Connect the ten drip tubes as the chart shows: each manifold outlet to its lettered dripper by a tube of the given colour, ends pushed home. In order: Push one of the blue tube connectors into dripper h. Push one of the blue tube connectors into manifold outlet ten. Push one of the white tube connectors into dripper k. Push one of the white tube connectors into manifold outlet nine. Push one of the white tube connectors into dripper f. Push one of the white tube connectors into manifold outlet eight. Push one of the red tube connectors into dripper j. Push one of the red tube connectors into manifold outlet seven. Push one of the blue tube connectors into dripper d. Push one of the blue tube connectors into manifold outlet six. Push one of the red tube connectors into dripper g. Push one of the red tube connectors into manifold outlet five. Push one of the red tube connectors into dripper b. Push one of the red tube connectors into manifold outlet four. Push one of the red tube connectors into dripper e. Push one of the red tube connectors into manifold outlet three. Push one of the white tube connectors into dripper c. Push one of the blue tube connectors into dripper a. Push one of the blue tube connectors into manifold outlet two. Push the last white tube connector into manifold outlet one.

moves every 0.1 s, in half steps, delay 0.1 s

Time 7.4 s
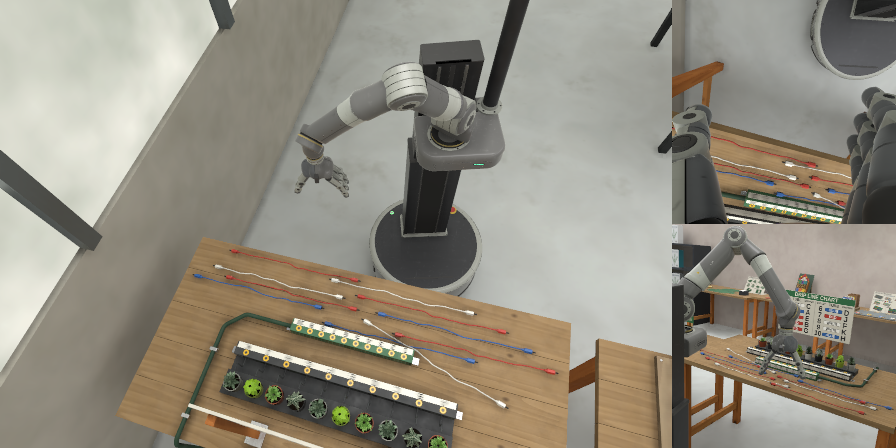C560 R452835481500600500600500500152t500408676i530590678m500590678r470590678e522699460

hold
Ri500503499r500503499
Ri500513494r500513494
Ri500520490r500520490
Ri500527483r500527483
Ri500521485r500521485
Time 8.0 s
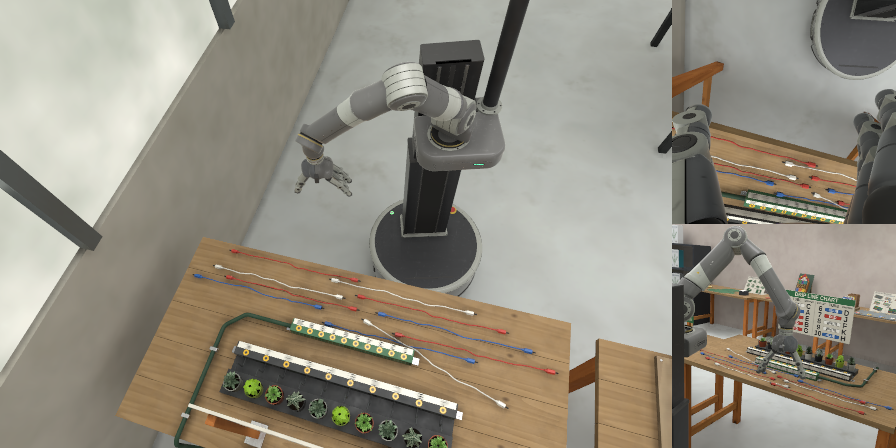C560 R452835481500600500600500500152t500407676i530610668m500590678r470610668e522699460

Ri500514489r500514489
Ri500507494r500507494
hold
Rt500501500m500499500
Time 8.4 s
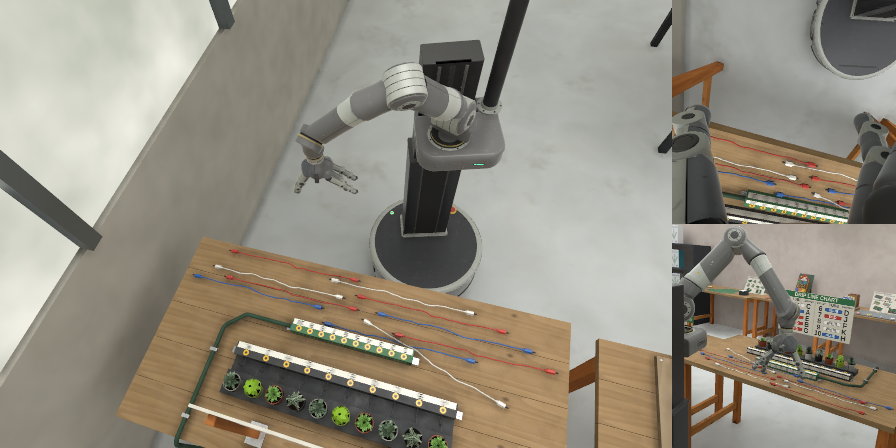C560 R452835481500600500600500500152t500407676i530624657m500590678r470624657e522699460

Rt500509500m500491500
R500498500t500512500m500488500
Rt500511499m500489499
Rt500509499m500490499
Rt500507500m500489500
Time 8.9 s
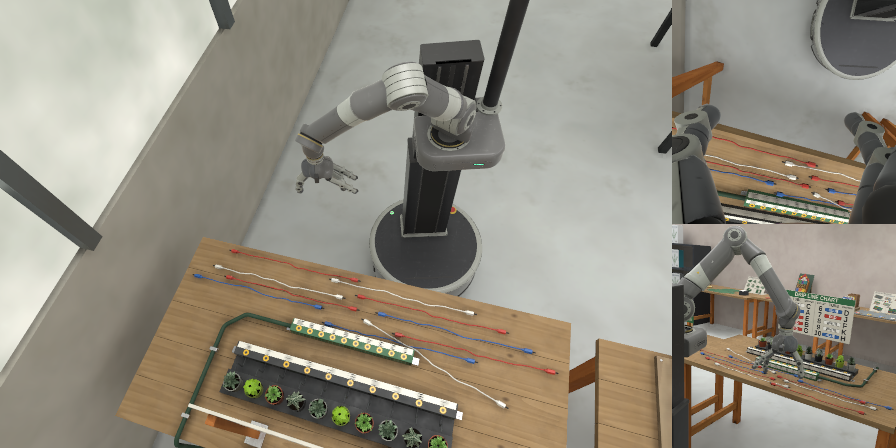C560 R452835481500600500600500500133t500420676i530624657m500577678r470624657e522699460

Rt500507500m500488500
Rt500507500m500488500
Rt500507500m500488500
Rt500508500m500488500
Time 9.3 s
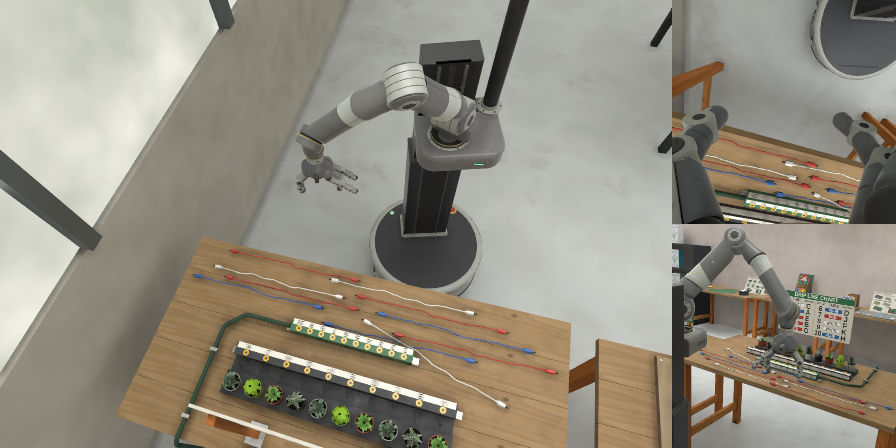C560 R452835481500600500600500500111t500428676i530624657m500562678r470624657e522699460

R502500500t500508499m500488500
R506502500500498498500t500509500m500488497
R510506500502494498500t500509500m500488492
R512508500502492496500t500510500m500487486
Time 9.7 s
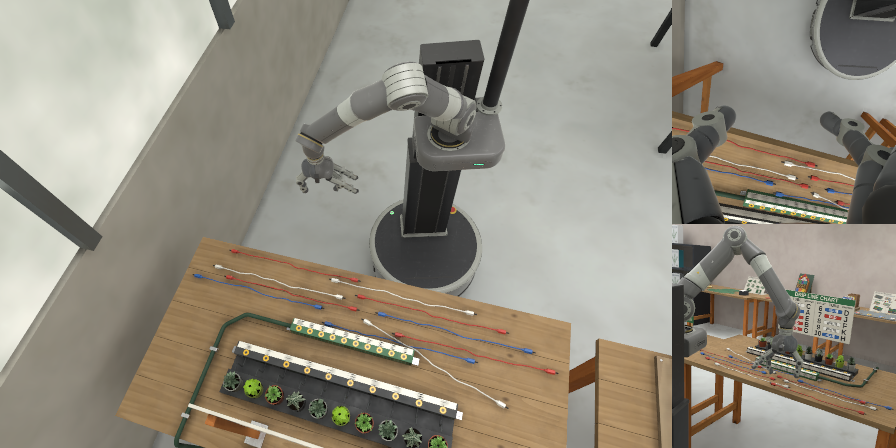C560 R453835481501600500600499501087t500437676i530624657m500547676r470624657e522699460

R516510499502492494500t500510500m500488486
R520510499502490494500t500510500m500489491e500506490
R524512499502486494500t500510496m500490496e502508486
R528514499504486492500t500512490m500491499
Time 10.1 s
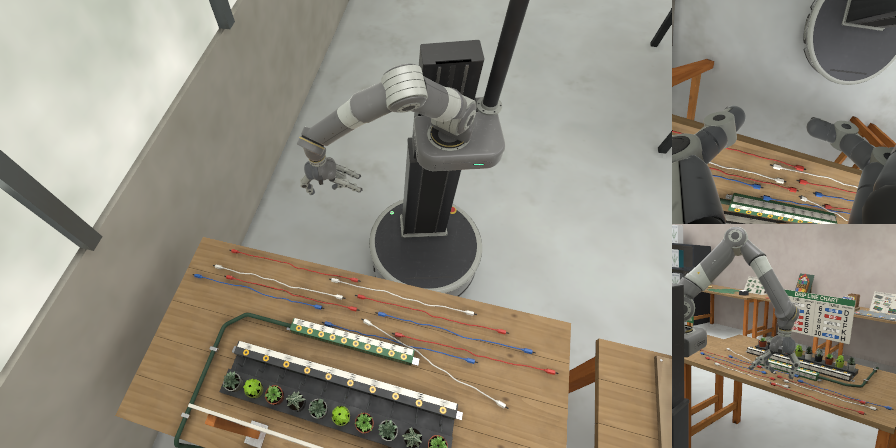C560 R457837481505600502599495509060t500448676i530624657m500531661r470624657e522700458

R532516501504484490500t500512485m500494499
R534518503504482490500t500512485m500494499
R538518503504480488500t500510490e499512484
R542518503504478486500t500508496e499516478
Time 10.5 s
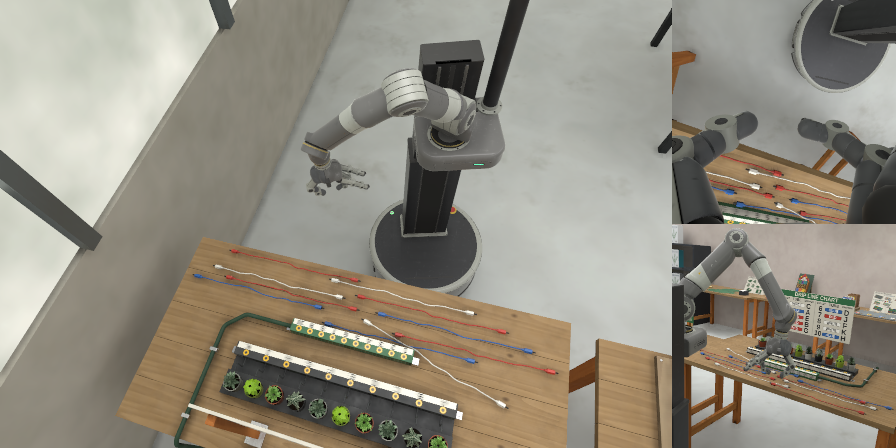C560 R464841481511599506597488522035t500464660i530624657m500523660r470624657e522702455

R544520502504478486500t500506499e499514480
R548520504503476484500t500505501e499514482
R552518508503474482500t500508501e501516480
R554518508503472482500t500503500i500499501m500497499r500499501e501518478
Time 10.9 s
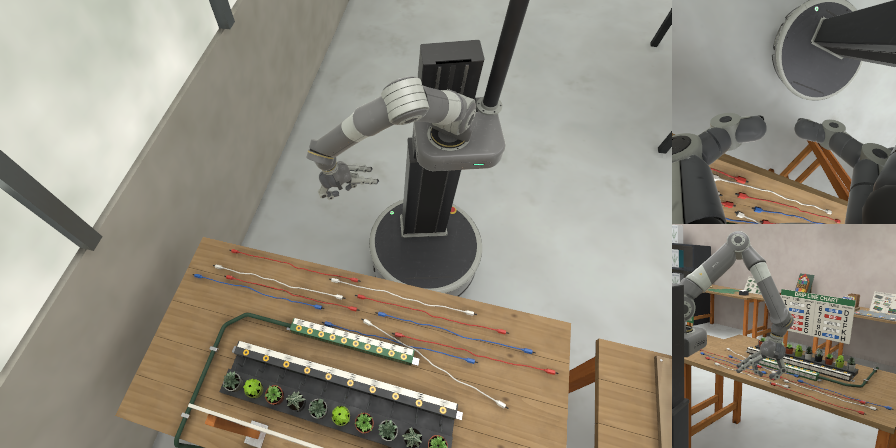C560 R473845482520597511590478536027t500471657i530624657m500521660r470624657e522704452

R558518510503472480500t500506498i500494505m500490496r500494505e501518478
R560516512501470478500t500500499i500501500m500498499r500501500e501520478
R563514516501470476500t500505498i500497503m500495498r500497503e501522476
R567512518501468474500t500501501i500503497m500506502r500503497e503522474
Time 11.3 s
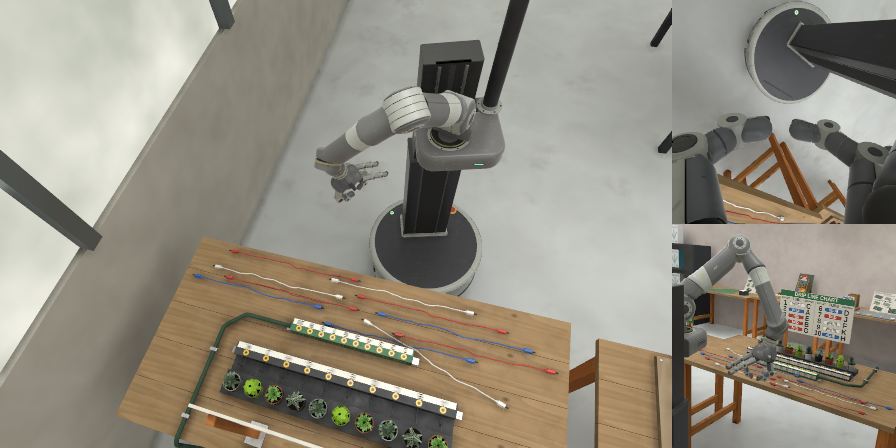C560 R486849485531593518576464555015t500476657i530622659m500515658r470622659e522708447

R567510520501468472500m500505502e503522474
R569508522501468472500e505524472
R571504524499466470500m500502501e507526470
R573502523499466466500r500501500e507528470
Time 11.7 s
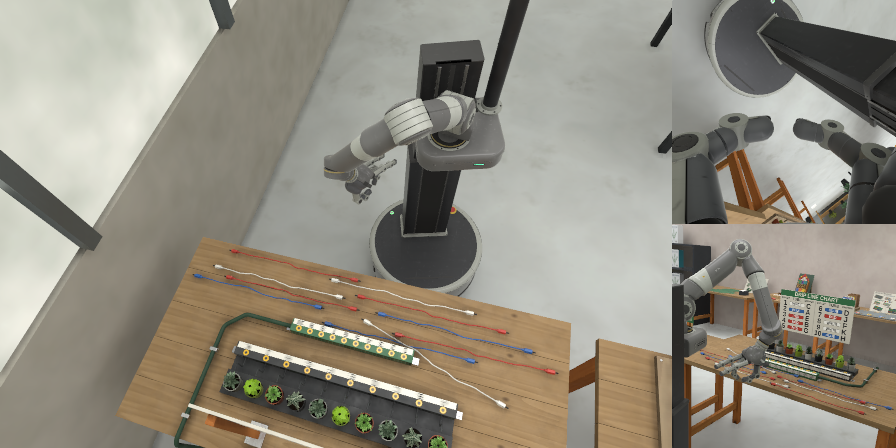C560 R503851490545584530547450572019t500477658i530624657m500520660r470624657e524714440

R575500521499466464500e507530470
R577498519497464462500e511530470
R583498513495462458500e513532468
R588500505490460452500e515536465
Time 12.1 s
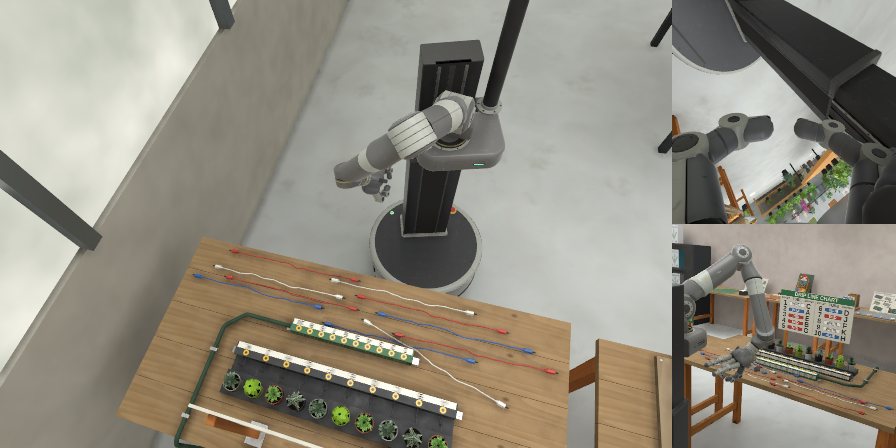C560 R518850495555573540516443581020t500477658i530625657m500520660r470625656e526718435

R592504495488458448500e517540465
R594506485488460448500e519538467
R591506479486464450500e519534471
R589504479486468450500e515532475
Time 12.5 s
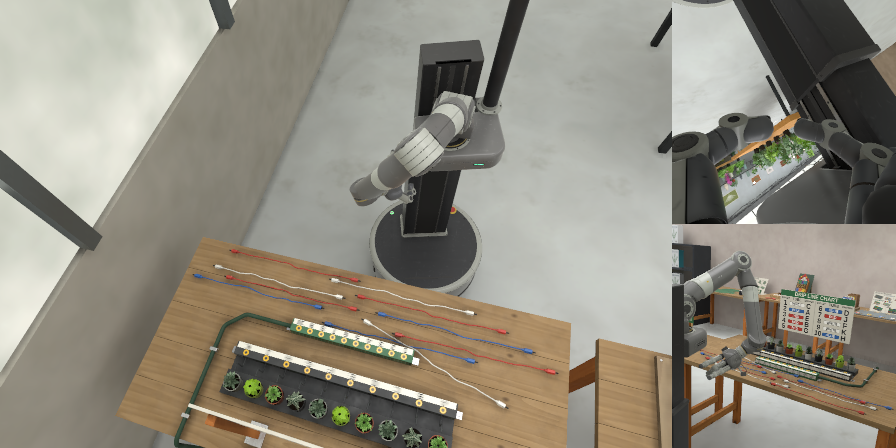C560 R539851495564554555469453583020t500477658i530625656m500520660r470625657e530726427

R589500483486468448500e515532477
R590496489486468446500e519534475
R592492495486468444500e527536473
R594494499486466444500e537538471
